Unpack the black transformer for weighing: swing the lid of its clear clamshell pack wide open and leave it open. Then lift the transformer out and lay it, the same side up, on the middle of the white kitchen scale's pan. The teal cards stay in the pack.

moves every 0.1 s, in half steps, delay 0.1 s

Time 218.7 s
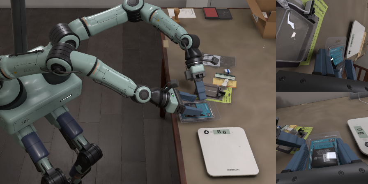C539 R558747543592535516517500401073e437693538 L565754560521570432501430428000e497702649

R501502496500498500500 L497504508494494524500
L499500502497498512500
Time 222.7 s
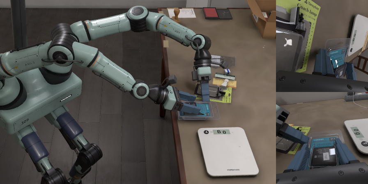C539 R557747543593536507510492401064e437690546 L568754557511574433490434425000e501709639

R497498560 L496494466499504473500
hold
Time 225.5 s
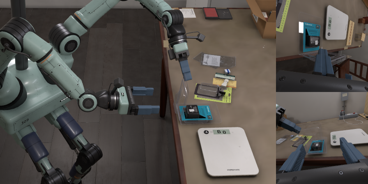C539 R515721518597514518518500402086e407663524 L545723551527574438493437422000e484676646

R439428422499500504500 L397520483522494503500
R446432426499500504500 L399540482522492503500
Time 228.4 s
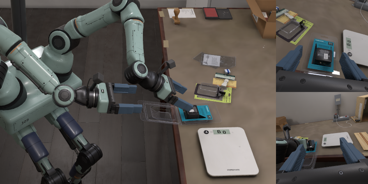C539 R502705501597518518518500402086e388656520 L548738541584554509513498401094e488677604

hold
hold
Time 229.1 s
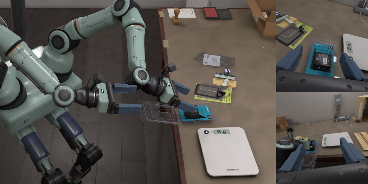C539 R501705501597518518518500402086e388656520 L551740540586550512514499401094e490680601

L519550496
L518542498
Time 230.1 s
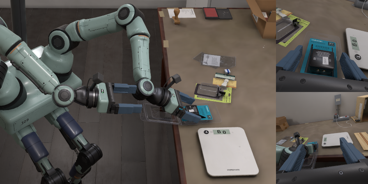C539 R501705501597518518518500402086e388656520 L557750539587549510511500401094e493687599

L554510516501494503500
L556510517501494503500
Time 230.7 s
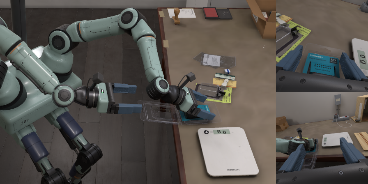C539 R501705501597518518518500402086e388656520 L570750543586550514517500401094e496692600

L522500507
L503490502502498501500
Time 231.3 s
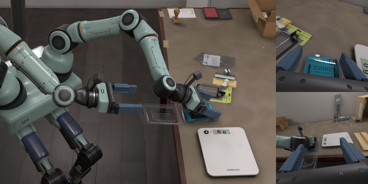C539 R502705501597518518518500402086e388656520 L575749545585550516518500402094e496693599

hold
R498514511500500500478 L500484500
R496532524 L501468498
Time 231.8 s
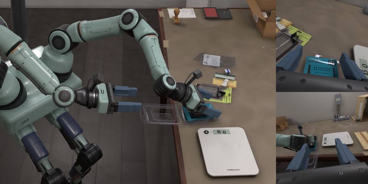C539 R501707502597518518518500402064e388656520 L574747545585550516518500402094e496692600

R487600575 L509446489500488500500
R485608581499502502500 L510456488498488499500
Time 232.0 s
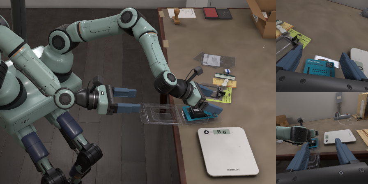C539 R501713507597517517517500402064e390656521 L575742544585550518520500402085e495690599

R484608583500504500500e562520519 L508474491
R487608582
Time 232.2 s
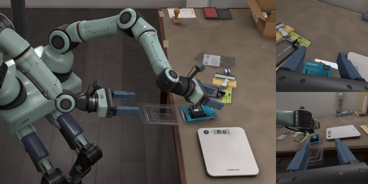C539 R499722514597518517517500401064e393657521 L576738543584550521524500403078e494691596

R495600573 L502496501500498500500
R504590563499502502500
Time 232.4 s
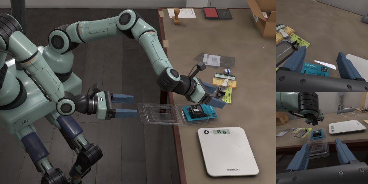C539 R498731521597517516516500401064e399659523 L576737543584550522525500403078e494691595

R514572545 L500500500
R517554533
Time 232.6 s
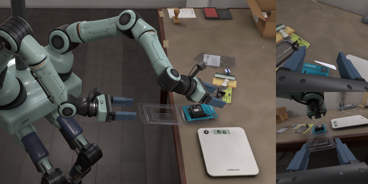C539 R498739526597517515515500401064e406663524 L576736543584550522526500403078e494691595

R514532519
hold
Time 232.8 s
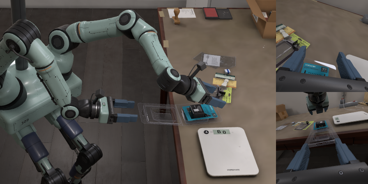C539 R500744530597518515515500401064e411666526 L576736543584550522526500403078e494691595

hold
R500500500
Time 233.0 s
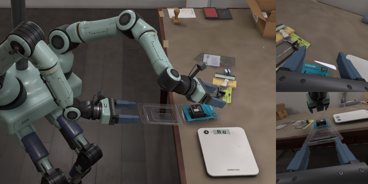C539 R501746531597518515515500401064e413667526 L576737543584550522526500403078e494691595

hold
R501500498
R509502501
R516502501
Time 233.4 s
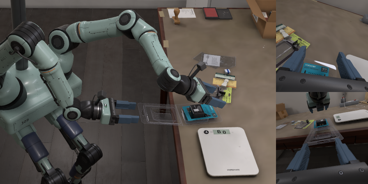C539 R501746531597518515515500401064e413667526 L576737543584550522526500403078e494691595

R524500504
R527496503500498500500
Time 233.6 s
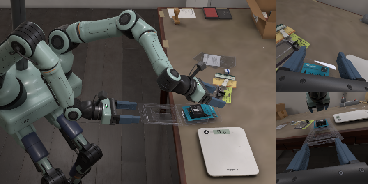C539 R502746531597518515515500401064e414668526 L576737543584550522526500403078e494691595

R532492502
R536492500500496500500
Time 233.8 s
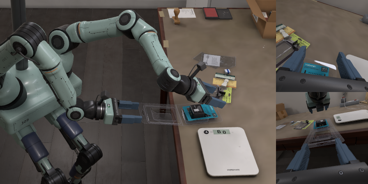C539 R504746531597518515515500401064e414668526 L576737543584550522526500403078e494691595

R545494501
R549496501500496500500
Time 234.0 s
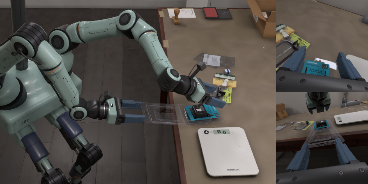C539 R507746531597518516516500401064e415668527 L576737543584550522526500403078e494691595

R554500502500496500500
R555500503500496500500
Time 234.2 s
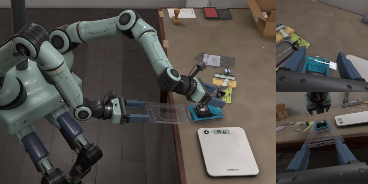C539 R511745531597518517517500401064e417670527 L576737543584550522526500403078e494691595

R557500501500496500500
R554502502500496500500
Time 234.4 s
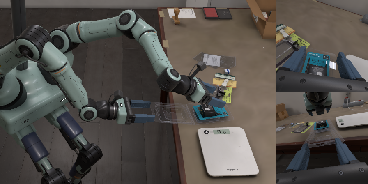C539 R516745531597518518519500402064e419672527 L576737543584550522526500403078e494691595

R549502501500496500500
R542502501500496500500
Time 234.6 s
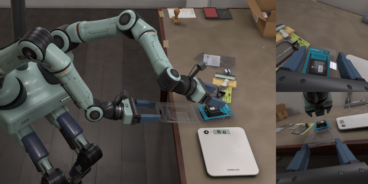C539 R520745531596518519520500402064e421674528 L576737543584550522526500403078e494691595

R528500501
hold
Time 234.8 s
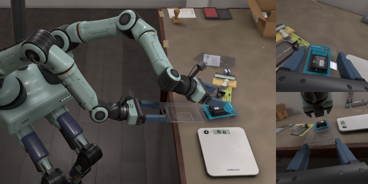C539 R524745531596518521521500402064e422676528 L576737543584550522526500403078e494691595

hold
hold
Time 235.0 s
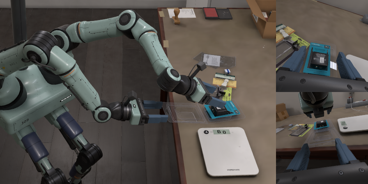C539 R526745532596518521522500402064e423676528 L576737543584550522526500403078e494691595

L506514502501500498497
L513530502
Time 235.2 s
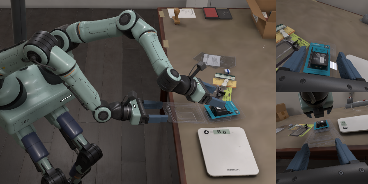C539 R526745532596518521521500402064e423676528 L576737543584550522526500403078e494691595

L521550504
L526558505
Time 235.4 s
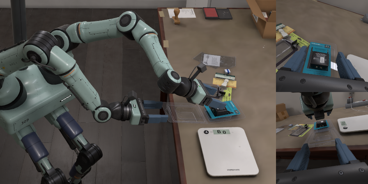C539 R526745532596518521521500402064e423676528 L577740543584550522526500403075e494692595

L524554506
L520544506
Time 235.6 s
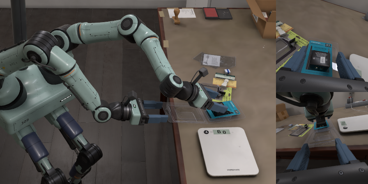C539 R526745532596518521521500402064e423676528 L580744543584549522526500403075e495695594

L514526504
hold
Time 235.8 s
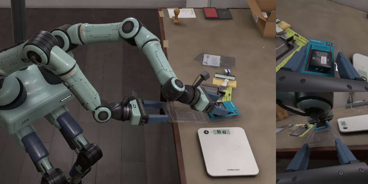C539 R526745532596518521521500402064e423676528 L581748544584549522526500403075e496698593

hold
L500500500500500500460
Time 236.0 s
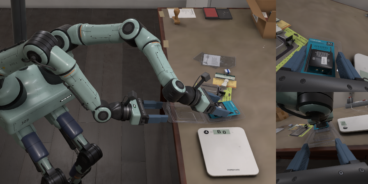C539 R526745532596518521521500402064e423676528 L582749544584549522526500403075e496699593

L500500500500500500460
L498500499500500500460
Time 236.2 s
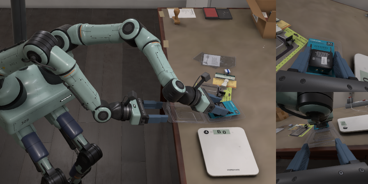C539 R526745532596518521521500402064e423676528 L582749544584549522526500403056e496699593

L500500500500500500490
L500500500502500501490
L500500500502500501490
hold
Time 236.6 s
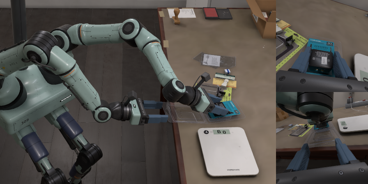C539 R526745532596518521521500402064e423676528 L582749544584549522526500403056e496699593

L500500500500500500500
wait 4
L496496499
L492494497
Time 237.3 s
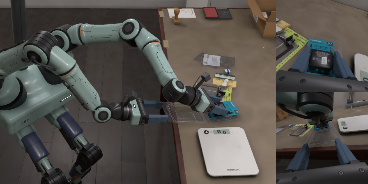C539 R526745532596518521521500402064e423676528 L582749544584550523526500403056e496699593

L486492493
L480492490
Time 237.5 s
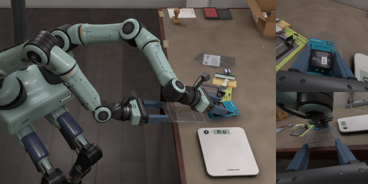C539 R526745532596518521521500402064e423676528 L581749544584550523526500403056e496699593

L477496487
L479500489500500500490
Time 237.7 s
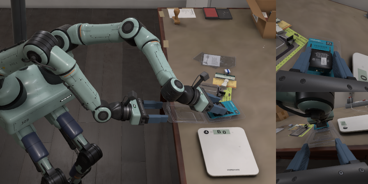C539 R526745532596518521521500402064e423676528 L580748543584550522526500403053e496698593

L485500490500500500490
L492500495500500500490
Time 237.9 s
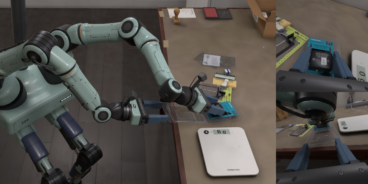C539 R526745532596518521521500402064e423676528 L578748542584550523526500403053e496697593

hold
hold
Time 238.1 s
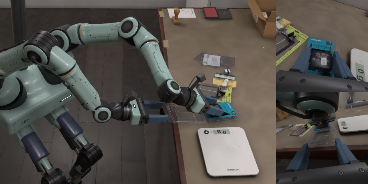C539 R526745532596518521521500402064e423676528 L577748542584550522526500403053e495697592

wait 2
R488496497 L503494502496502509500
R477492492e488486500 L507488504493502522500
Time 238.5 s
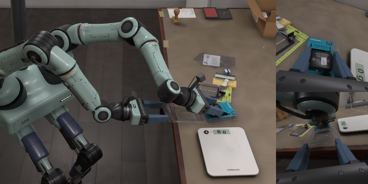C539 R526745532596518521521500402064e423676528 L577748542584550523526500403053e495697592

R462486485 L511482505490500534500
R457480482 L509480504489500538500
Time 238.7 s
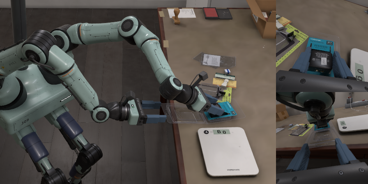C539 R524745531596518521521500402064e422675528 L578747542580556521525500403053e495697593

R456478476 L500482500492500531500
R456474472 L488484497
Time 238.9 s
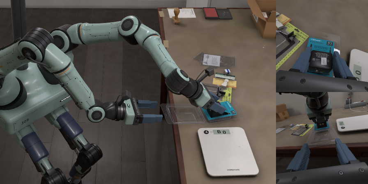C539 R520743529596518521521500402064e420673527 L579746542573566519526500403053e496697593

R458472470 L476484494498500503500
R458472470 L471482493502500494500
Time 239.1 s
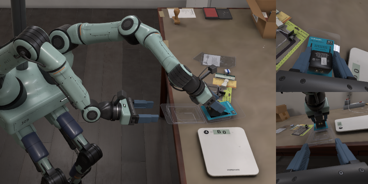C539 R516741527596518521521500402064e417671526 L577744542570569518525500403053e495696593

R458472470 L472472491504500486500
R459472471 L477458492507500478500
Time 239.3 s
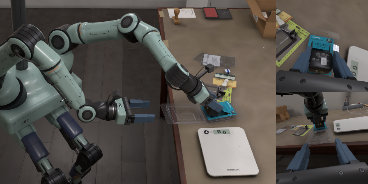C539 R513739524596518521521500402064e413668524 L575743541571568518525500403053e495694594

R464474474 L484450495505500477500
R471480479 L489454498506500480500
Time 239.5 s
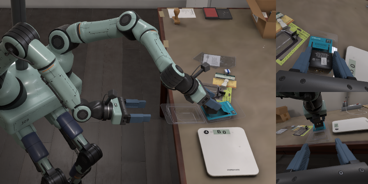C539 R509736522596518521521500402064e410666523 L573739541576562520525500403053e494692594

R483488486 L496468499503500488500
hold
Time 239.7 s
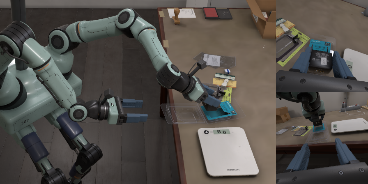C539 R507734520596518521521500402064e407665522 L572735541579558520525500403053e493690595

hold
hold
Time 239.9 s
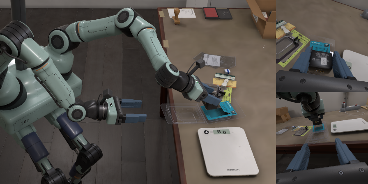C539 R506734520596518521521500402064e406664521 L572734540580557521525500403053e492689595

L503500481499508497500
L506500458501518496500
R500500500 L511500428501530496500
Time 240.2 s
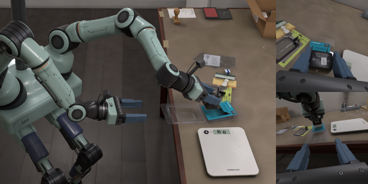C539 R506734520596518521521500402064e406664521 L572734540580556520525500403053e492689594

L514498409499538494500
L514498394500544493500
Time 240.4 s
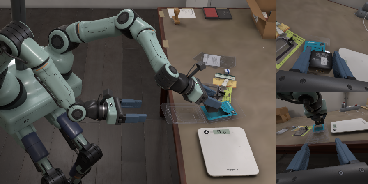C539 R506734520596518521521500402064e406664521 L573734535582555514517500402053e492690593

L515498390498546492500
L515498390498548492500
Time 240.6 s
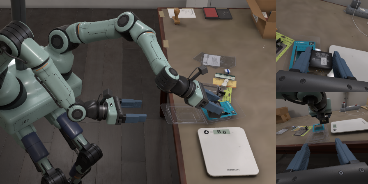C539 R506734520596518521521500402064e406664521 L574734526584554504505499400053e492692591

L515498390498548492500
L512498391498548492500
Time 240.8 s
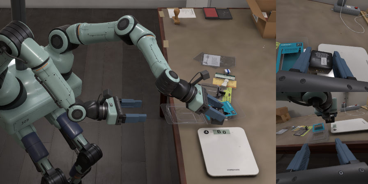C539 R506734520596518521521500402064e406664521 L576734517585552493492499400053e492694588

L512498391498546492500
L511502388498546492500
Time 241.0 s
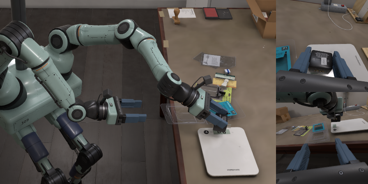C539 R506734520596518521521500402064e406664521 L577734508584550481478499402053e492697585

L511510395500544493500
L507530416499536494500
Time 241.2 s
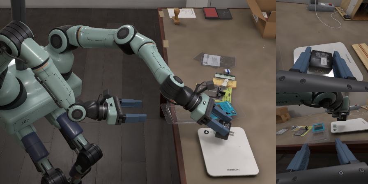C539 R506734520596518521521500402064e406664521 L578734499582548470465500406053e492702581

L505548448499524494500
L504552476
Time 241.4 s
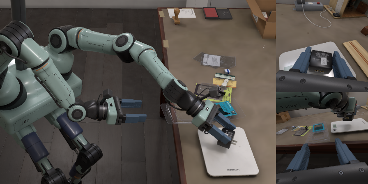C539 R506734519596518521521500402064e406664521 L578736491579547460454500411053e490707576

L501542491
L501524498
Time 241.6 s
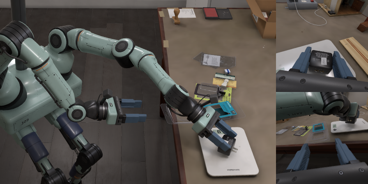C539 R506734520596518521521500402064e406664521 L579741488577546456450501413053e490711575

hold
hold
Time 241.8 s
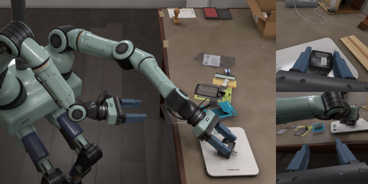C539 R506734519596518521521500402064e406664521 L579744487577546456450501413053e490712574

hold
hold
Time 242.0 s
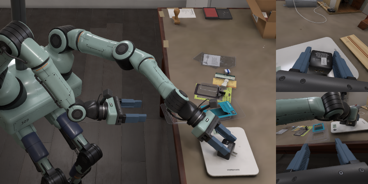C539 R506734519596518521521500402064e406664521 L579744487577546456450501414053e490713574

L500500500502500501525
hold
